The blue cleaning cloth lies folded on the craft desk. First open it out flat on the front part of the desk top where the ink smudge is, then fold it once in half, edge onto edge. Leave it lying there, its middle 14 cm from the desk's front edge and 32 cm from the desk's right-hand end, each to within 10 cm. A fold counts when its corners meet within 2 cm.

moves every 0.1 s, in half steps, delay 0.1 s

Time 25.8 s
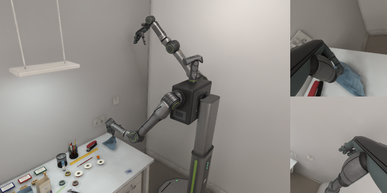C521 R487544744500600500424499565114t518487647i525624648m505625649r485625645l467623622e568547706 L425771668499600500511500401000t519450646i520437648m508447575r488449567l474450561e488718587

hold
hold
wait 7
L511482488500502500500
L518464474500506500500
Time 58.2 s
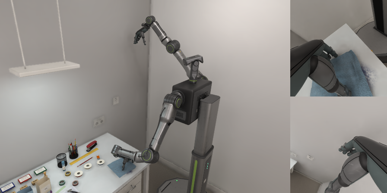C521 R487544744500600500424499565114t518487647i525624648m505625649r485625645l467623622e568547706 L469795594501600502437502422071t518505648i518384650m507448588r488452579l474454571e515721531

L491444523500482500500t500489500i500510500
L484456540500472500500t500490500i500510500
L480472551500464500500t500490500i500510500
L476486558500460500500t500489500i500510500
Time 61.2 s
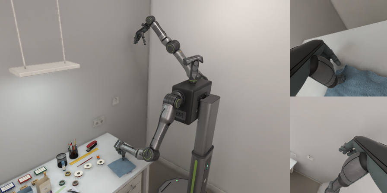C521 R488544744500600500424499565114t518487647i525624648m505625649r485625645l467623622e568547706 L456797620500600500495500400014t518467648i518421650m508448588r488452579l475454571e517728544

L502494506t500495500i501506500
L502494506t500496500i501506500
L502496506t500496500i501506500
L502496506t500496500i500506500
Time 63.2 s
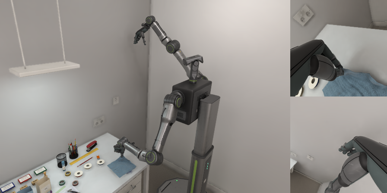C521 R488544744500600500424499565114t518487647i525624648m505625649r485625645l467623622e568547706 L453782607500600500545500411000t517453649i520438650m507448579r489452571l475453564e524721524

L529482454500456500500m500499497r500499497l500499498
L536490456500456500500t507454475l500499498
L542494459500456500500m500499498r500499498
L547502465498456501500r499498499l500499499
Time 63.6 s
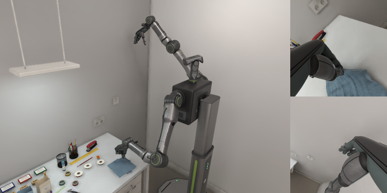C521 R488544744500600500424499565114t518487647i525624648m505625649r485625645l467623622e568547706 L458779599500600500567500426000t517453649i520438650m507447576r489451568l474452562e534720517

L549508471498456501500m500499499r499498499
L551516477498456501500l500499499
L554522483500456500500r500499499
L555526490500456500500
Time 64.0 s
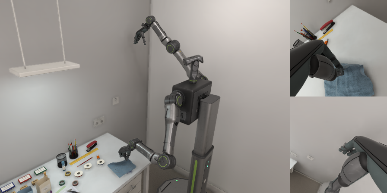C521 R488544744500600500424499565114t518487647i525624648m505625649r485625645l467623622e568547706 L466781594500600500584500446000t517453649i520438650m507446575r488449567l474450561e549723518

L556530495500456500500
L554534501498456501500
L552536508498458501500
L547538512497460500500
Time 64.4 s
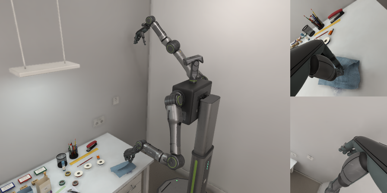C521 R488544744500600500424499565114t518487647i525624648m505625649r485625645l467623622e568547706 L475786593500600501596500470000t517453649i520438650m507446575r488449566l474450560e566728528

L540536516497464500500
L531532515498470501500
L524524513500478500500
L516514510500486500500
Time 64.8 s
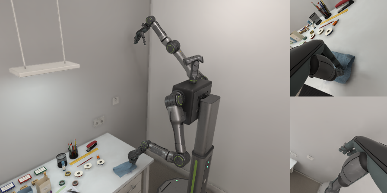C521 R488544744500600500424499565114t518487647i525624648m505625649r485625645l467623622e568547706 L481793595500600500600500491000t516453649i520438650m507446575r488449566l474450560e576732541

hold
L504500502
hold
hold
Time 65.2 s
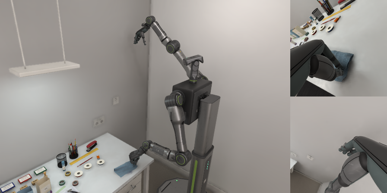C521 R488544744500600500424499565114t518487647i525624648m505625649r485625645l467623622e568547706 L483794596500600500600500495000t515452648i520439650m507446575r488449566l474450560e578732543

Lt509455475
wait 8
Lt509457476i510544473l500500501
Lt506472487i505528486m500501504r500501502l501502502
Lt504497497i500500498m500503509r500502505l501501505
Lt503511500i497482501m500500509r500503510l501502509
Lt503513500i497483499m500500507r500502509l501502508
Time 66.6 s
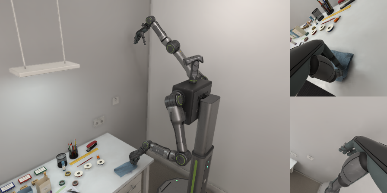C521 R488544744500600500424499565114t518487647i525624648m505625649r485625645l467623622e568547706 L483794596500600500600500495000t516454647i520435649m508448583r488451572l474452565e578732543

Lt503514501i498484500m500500503
Lt501506500i500496499m500500503l500500502
Lt500501500i500501500m500500502r500500501l500500501
L503492500m500500502r500500501
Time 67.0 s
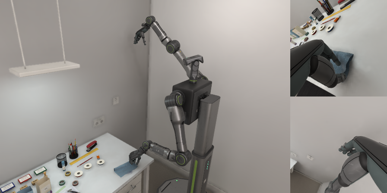C521 R488544744500600500424499565114t518487647i525624648m505625649r485625645l467623622e568547706 L483794596500600500600500495013t518466648i518422649m508448587r488452578l474453571e578732543

L503476500
L499460498500502500500t500499500
L489446493500508500500
L474446485500516500500
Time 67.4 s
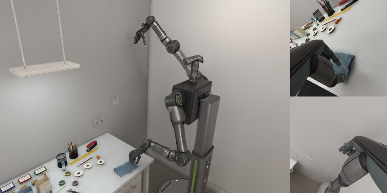C521 R488544744500600500424499565114t518487647i525624648m505625649r485625645l467623622e568547706 L483790596500600500600500495012t518465648i518423649m508448588r488452578l474454571e577732542

L452462475500528500500
L439480468500538500500
L431494462500542500500
L429498460500544500500
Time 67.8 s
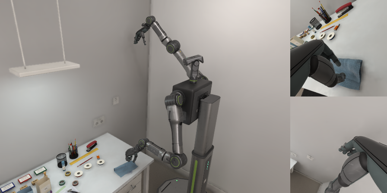C521 R488544744500600500424499565114t518487647i525624648m505625649r485625645l467623622e568547706 L473784591500600499597500475011t518465648i518424649m508448588r488452578l474454571e561727525

L429496460500544500500
L429494463501544502500
L429494463501544502500
L431496462501544502500
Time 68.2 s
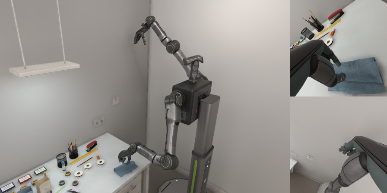C521 R488544744500600501424499565114t518487647i525624648m505625649r485625645l467623622e568547706 L460784584500600499586500450011t518465648i518424649m508448588r488452578l474454571e542717511

L431496462500542500500
L436496465502538499500
L447496472502530499500
L465496480501522502500
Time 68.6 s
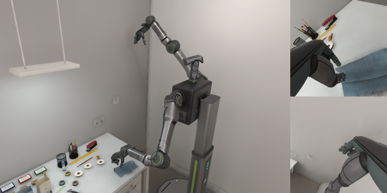C521 R487544744500600501424499565114t518487647i525624648m505625649r485625645l467623622e568547706 L448784578501600499572499431011t518465648i518424649m508448588r488452578l474454571e528709506

L482494489501512502500
L496496495
hold
hold
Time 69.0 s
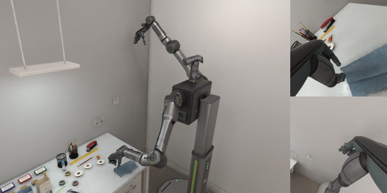C521 R488544744500600500424499565114t518487647i525624648m505625649r485625645l467623622e568547706 L445784577500600500568500427011t518465648i518424649m508448588r488452578l474454571e525707505

hold
L506512516t500501500i500499500
L509526529
L514540532499500498500
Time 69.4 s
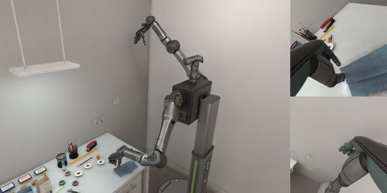C521 R487544744500600501424499565114t518487647i525624648m505625649r485625645l467623622e568547706 L446786579500600500568500427012t518466648i518423649m508448588r488452578l474454571e526709507

L518546521
L521544503
L521540490
L517532486
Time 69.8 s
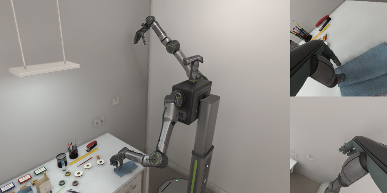C521 R488544744500600500424499565114t518487647i525624648m505625649r485625645l467623622e568547706 L449794581501600499568499427013t518466648i518423649m508448588r488452578l474454571e529715512

L514528488
hold
hold
L504502499
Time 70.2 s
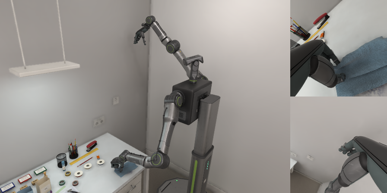C521 R488544744500600501424499565114t518487647i525624648m505625649r485625645l467623622e568547706 L450797579501600500568499427012t518466648i518423649m508448588r488452578l474454571e531716513

Lt500498500i500501500
Lt501493499i501505499m500500498r500500498l500499498
Lt501492498i501507498m500500497l501500498
L503502497t500501500i500498500r500500498
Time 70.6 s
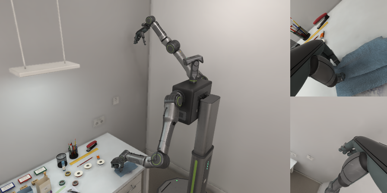C521 R488544744500600500424499565114t518487647i525624648m505625649r485625645l467623622e568547706 L450798579501600499568499427005t518461647i519427648m508448586r488452577l474453570e531716513

L503500497t500519502i499481502m500500501r500500501l501500500
L505500496t500530502i499471502r500500502l500500502
Lt500529501i499472501m500500502
L505502496t500524499i500476499m500500502
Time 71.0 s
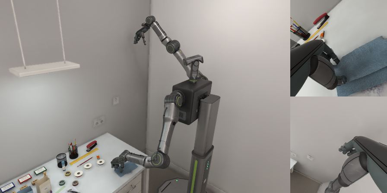C521 R488544744500600500424499565114t518487647i525624648m505625649r485625645l467623622e568547706 L451797579501600499568499427039t518484649i518406649m508448587r488452578l475453571e531716512

L505502496t500516498i500483499
Lt500511498i500492499
L505500496501500502500i500503501
Lt500501500i500506501
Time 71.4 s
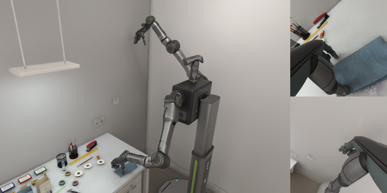C521 R487544744500600500424499565114t518487647i525624648m505625649r485625645l467623622e568547706 L451798579501600500568499427062t518500646i518391648m508448588r488452578l475453571e532715512

L505498496t500498501i500507501
L506500495t500496501i500507500
Lt499495501
Lt499495500i499504500
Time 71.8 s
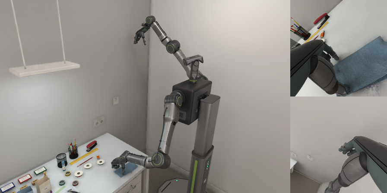C521 R488544744500600500424499565114t518487647i525624648m505625649r485625645l467623622e568547706 L451798578500600500568500427057t518498647i518397649m508448588r488452578l475453571e532715512

L504500499t499494500
Lt500494500
Lt500495500
Lt500495501
L502498499i501501500
L502484499t501496501i501500500
L503468500i501499500
